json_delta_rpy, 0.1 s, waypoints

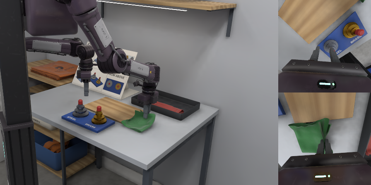R 485 -60 38, -5 -3 -100, 93 36 -6, 4. L 251 151 123, 0 0 -100, -39 -92 0, 34. Base. Camera -245 -1200 674, 48 80 -36, 87 -50 5

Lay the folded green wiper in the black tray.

{"right": {"position": {"x": -2.1, "y": -0.9, "z": 12.4}, "rotation": {"roll": 0.4, "pitch": 0.2, "yaw": 0.3}, "grip": 0.00}, "left": {"position": {"x": -0.5, "y": 0.3, "z": 0.3}, "rotation": {"roll": -0.1, "pitch": -0.1, "yaw": -0.3}}, "base": {"forward": 0.0, "left": 0.1, "turn_left": 0.0}}
